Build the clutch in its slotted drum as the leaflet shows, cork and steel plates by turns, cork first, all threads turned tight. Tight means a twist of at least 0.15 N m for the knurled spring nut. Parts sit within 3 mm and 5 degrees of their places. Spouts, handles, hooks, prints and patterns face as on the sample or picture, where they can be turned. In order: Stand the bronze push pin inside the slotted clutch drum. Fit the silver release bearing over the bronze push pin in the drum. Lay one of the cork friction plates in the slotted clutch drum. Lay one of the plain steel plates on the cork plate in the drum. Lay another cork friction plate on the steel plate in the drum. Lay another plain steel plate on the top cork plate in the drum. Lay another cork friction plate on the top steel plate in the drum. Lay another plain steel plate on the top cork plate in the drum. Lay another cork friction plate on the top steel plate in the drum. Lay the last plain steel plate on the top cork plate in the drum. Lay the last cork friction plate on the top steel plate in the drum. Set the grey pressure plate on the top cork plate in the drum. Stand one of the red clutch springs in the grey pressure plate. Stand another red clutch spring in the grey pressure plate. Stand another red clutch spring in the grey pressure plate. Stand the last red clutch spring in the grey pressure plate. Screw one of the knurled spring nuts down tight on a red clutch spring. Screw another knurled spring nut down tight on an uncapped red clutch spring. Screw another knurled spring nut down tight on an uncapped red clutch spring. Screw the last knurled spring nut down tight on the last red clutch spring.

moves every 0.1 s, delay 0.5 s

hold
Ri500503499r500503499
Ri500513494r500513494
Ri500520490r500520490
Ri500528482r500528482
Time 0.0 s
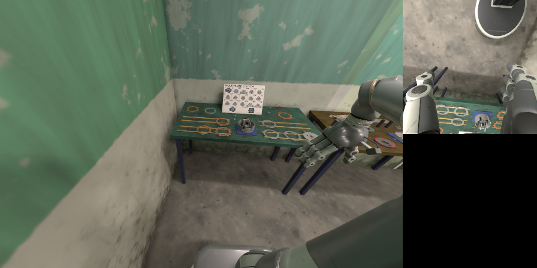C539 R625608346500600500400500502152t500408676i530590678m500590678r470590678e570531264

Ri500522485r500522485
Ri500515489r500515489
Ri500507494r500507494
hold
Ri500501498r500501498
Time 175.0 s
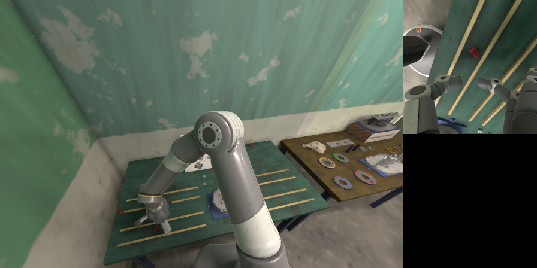C539 R447699320501600501436500577029t500473658i530623658m500525660r470625657e508553319

R491503494500481500500
R492502496500485501500
R495501497500490501500
R498500498500494500500
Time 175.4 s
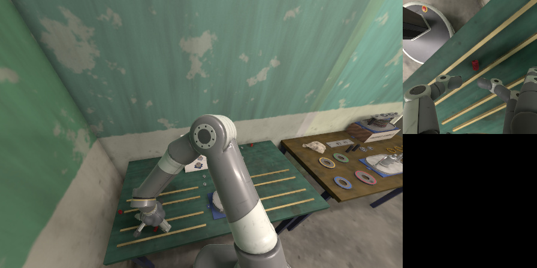C539 R441701316500600500410500544029t500473658i530623658m500525660r470625657e505557323

R499500499
hold
R500500501500500500500
hold
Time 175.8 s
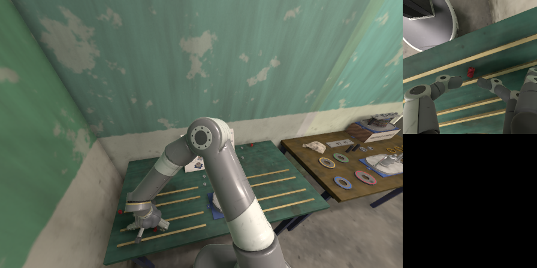C539 R437703314500600500401500515029t500473658i530623658m500525660r470625657e503561325

hold
hold
hold
R501510500500501500500
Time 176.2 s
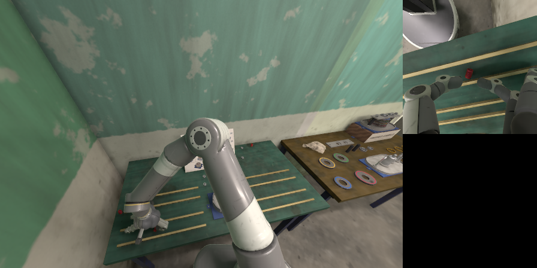C539 R436703314500600500400500509029t500473658i530623658m500525660r470625657e502561325

R500520500
R499523500500501500500
R500520500
R501514500
R500508500
R500504500500500501500
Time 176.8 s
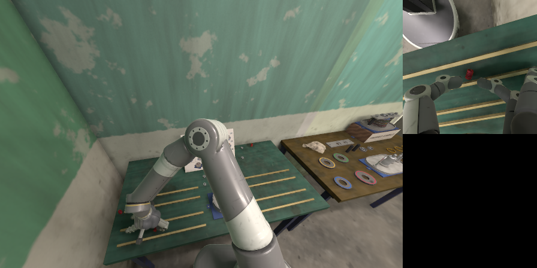C539 R436706314500600500401500510029t500473658i530623658m500525660r470625657e501562325

hold
hold
hold
Rt500504500m500496500
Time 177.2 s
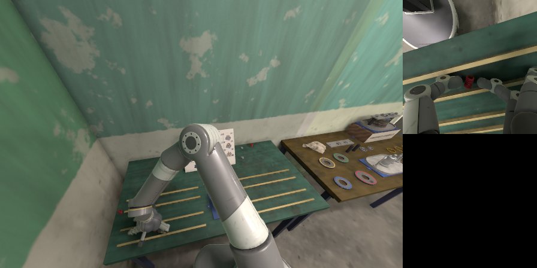C539 R436714314501600500401501511029t500473658i530623658m500525660r470625657e496568327

Rt500505500
Rm500495500
Rt500504500m500495500
hold
Rt500503500m500496500
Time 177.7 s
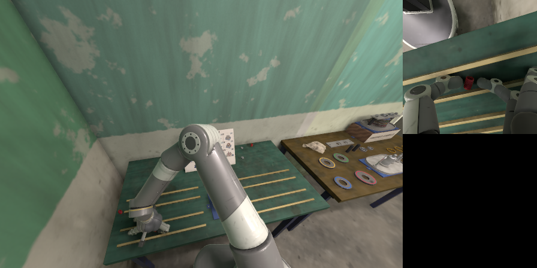C539 R436714314500600500401500511028t500473658i530623658m500525660r470625657e497568327

Rt500503500m500495500
Rt500499500m500499500
Rt500500499i500501499m500498499r500499501
Rt500501499i500497503m500496498r500495504
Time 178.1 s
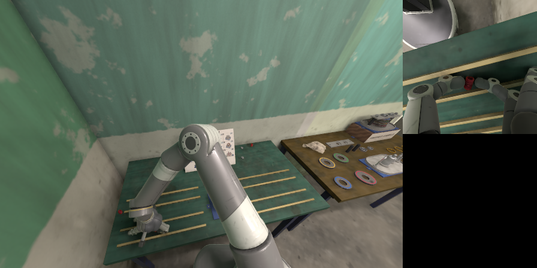C539 R436714314500600500401500511018t500478658i530623658m500519660r470625657e497568327

Ri500493506r500492507
Rt500503499i500492507m500496498r500492507
Ri500492506r500492506
Ri500493506m500496499r500492506
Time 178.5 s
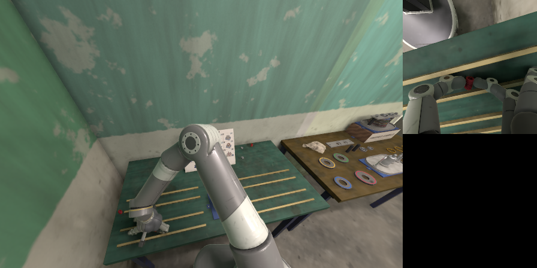C539 R436714314500600500401500511015t500479658i530623658m500517660r470625657e497568327

R501500500t500503499
R501498500i500492505r500492506
R501493500i500493505m500495498
R502486500500499498500t500503499i500493505
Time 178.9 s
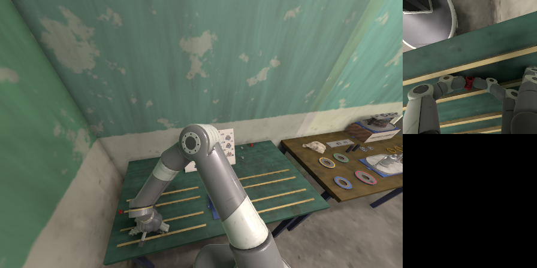C539 R436714314499600500401499511013t500479657i530619662m500516659r470619662e497568327

R505481502499498497500i500493504r500498501
R513478506497493494500i500496502
R522478511496488490500
R526482513494485489500i500497502r500497502
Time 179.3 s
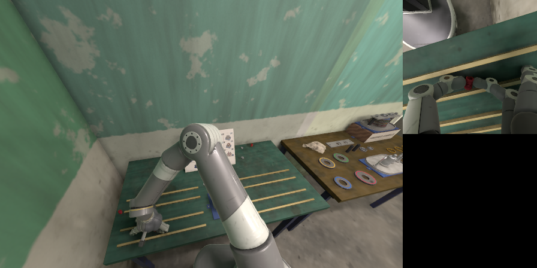C539 R436713314499600500401499511013t500480658i530613667m500516660r470613666e497567327

R528486512493484488500i500495502r500496503e514504510
R529488513492484488500e511505509
R529488514491484488500r500499500
R530488514491484488500r500502498
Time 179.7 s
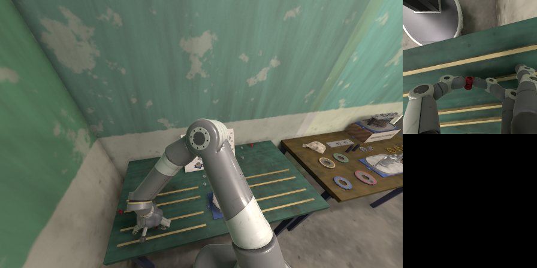C539 R441704316505600498400506503013t500480658i530605671m500516660r470609669e502563326

R530488514490485489500
R529488514489485489500r500498501
R530488514489485489500r500495503
R529489514489486489500
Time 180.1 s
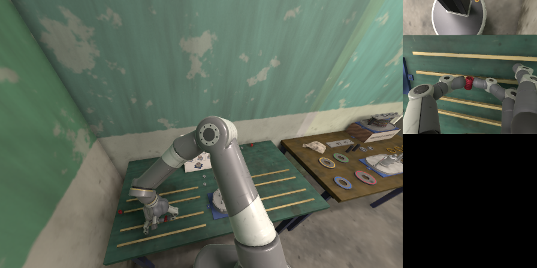C539 R453698321523597491405521478013t500480658i530600673m500516660r470606672e509563329

R530490514488487489500
R531492514487487489500
R531493514486488488500
R532494514486489487500
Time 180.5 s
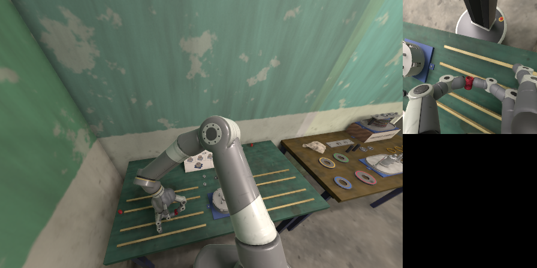C539 R466692327541590484417529453013t500480658i530600673m500516660r470606671e511564331

R532495515486490487500e491515508
R533497515486491487500
R534499515486493486500
R534500515485494485500
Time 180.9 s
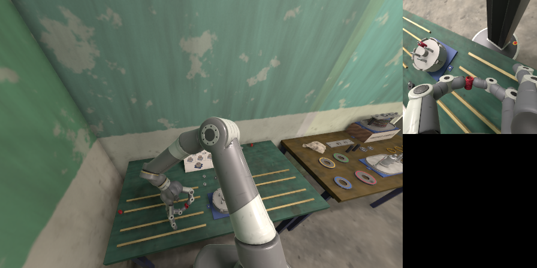C539 R480688333558578477433530432013t500480658i530600673m500516660r470603673e511566332

R534501516485494485500
R534502516486494485500
R534503515486495485500
R533503514486496486500
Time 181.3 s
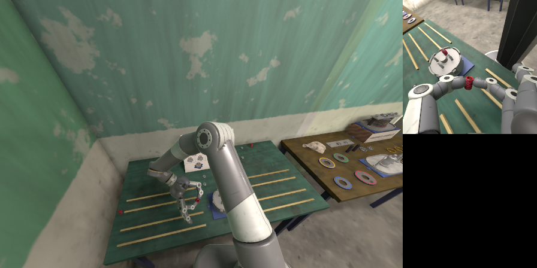C539 R495685339575560471449524417013t500480658i530600673m500516660r470602673e508572335

R531502514486497487500
R526502512489498489500
R520502508491498491500e492519503
R513501505494499494500
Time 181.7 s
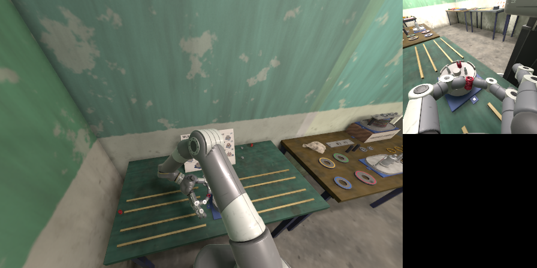C539 R512685347589532466461512409013t500480658i530600673m500516660r470602673e499583338

R508500503497499497500
R504500502499499498500
hold
hold
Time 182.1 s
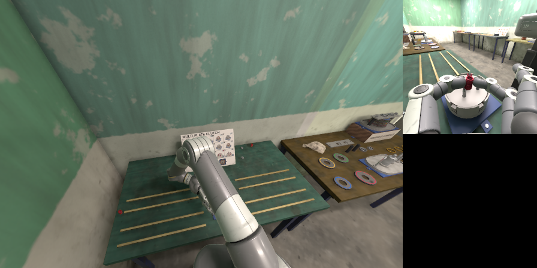C539 R522686352593513465464503407013t500480658i530600673m500516660r470602673e494591339

hold
hold
hold
hold
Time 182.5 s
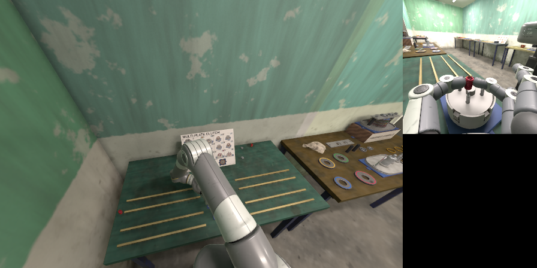C539 R526686353594507465465500406013t500480658i530600673m500516660r470602673e493595340

R500503499
R499507498499500499500
R499509499
R499509500500500499500
R500510500500500499500
R500510500
R500510500
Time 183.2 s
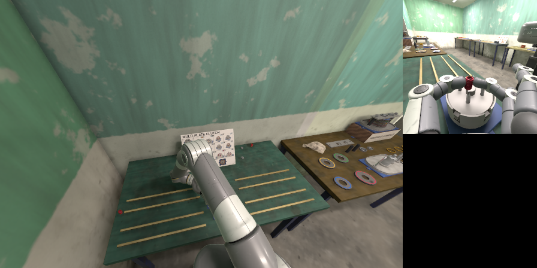C539 R525686353594507465465500406013t500480658i530600673m500516660r470602673e493596340

R500509500500500500500
R500508501
R500507501
R500504500
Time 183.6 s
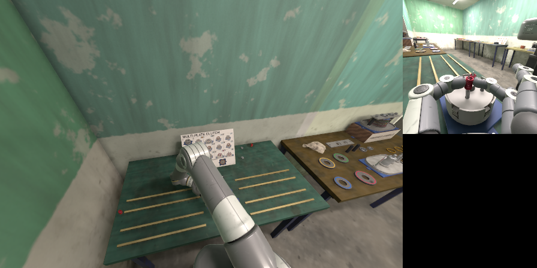C539 R525690353594505465465500406013t500480658i530600673m500516660r470602673e491601341

R501501500500500500500
hold
R500500500
Rt500502499m500496498r500499500
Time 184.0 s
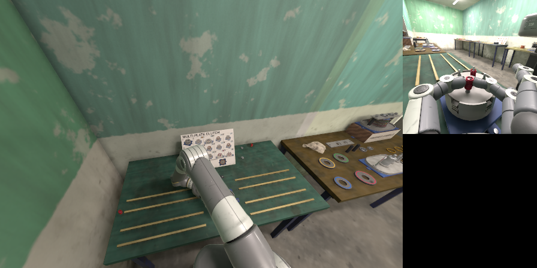C539 R525694353594504465465500406013t500480658i530600673m500516660r470602673e490605341

Rt500501500m500499500
Rt500499500m500501500r500501500
Rt500498500m500502500r500501500
Rt500496500m500503500
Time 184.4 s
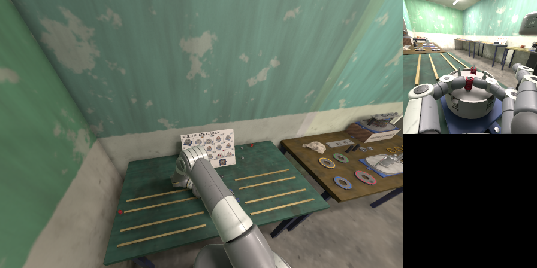C539 R525695353594504465465500406013t500480658i530600673m500516660r470602673e490606341

Rt500495500m500504500
Rt500494500i500512493m500507500r500510493
Rt500497500i500515491r500514491
Ri500515490r500515490
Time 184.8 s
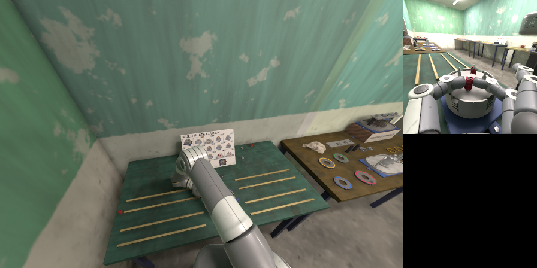C539 R525695353594504465465500406014t500479658i530600673m500516660r470602673e490606341

Ri500512492r500513490
Ri500509493
Ri500507494
R500498500i500504496r500505496
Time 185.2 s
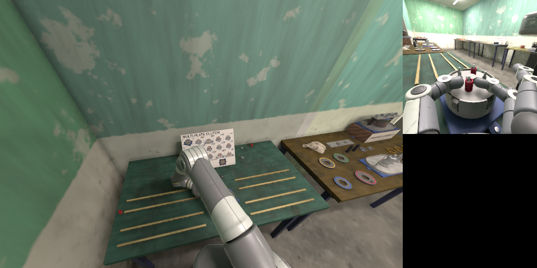C539 R525695353594504465465500406023t500475658i530602672m500521660r470604672e490606341

R500490500i500503497
R497480499r500504496
R484475498502500504500e501473493
R469477496504500508500e501470491
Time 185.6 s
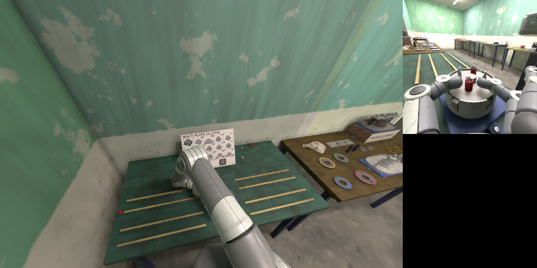C539 R525695353594504465465500406028t500473658i530620661m500525660r470620661e490606341

R458487495505500512500e499477492
R450499494506500514500e498486494
R447504494506501514500e498492495
R447505494506501515500
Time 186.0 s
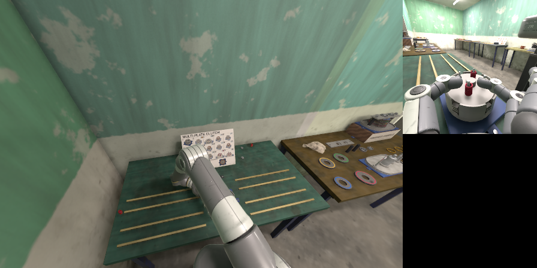C539 R525691353594504465465500406028t500473658i530624657m500525660r470624658e490602340

R447505493507501515500
R447504493507501515500
R447505494507501516500
R447505494506501516500e500498499
